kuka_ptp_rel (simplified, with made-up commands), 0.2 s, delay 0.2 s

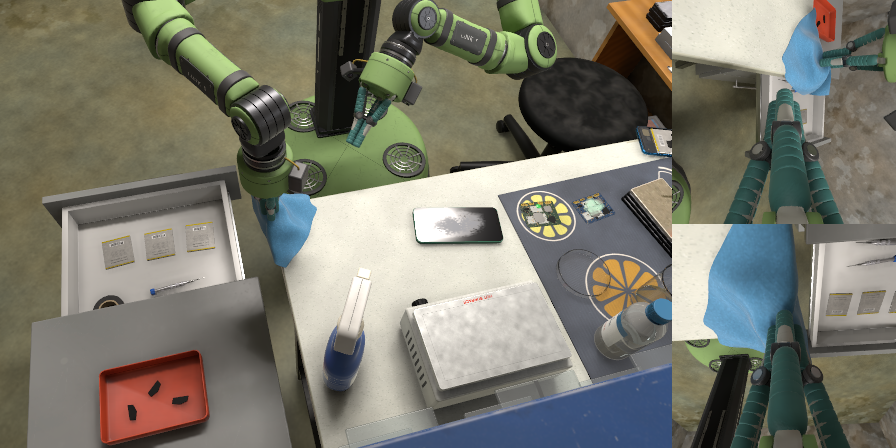R joints 92 53 -94 84 90 -87 2, 532 -321 294, 2 0 -100, 48 -88 1, 6. L joints 54 9 -69 119 22 -78 135, 453 -152 345, 59 -58 -57, 40 -40 82, 2. Torso joints 563. Camera 1010 -369 1051, -48 17 -86, 25 97 5

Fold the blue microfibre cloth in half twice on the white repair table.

R: PTP_REL {A1 -0.32, A2 2.83, A3 0.13, A4 5.15, A5 -0.51, A6 0.11, A7 2.35}
R: GRIP(7.1)
L: GRIP(0.0)
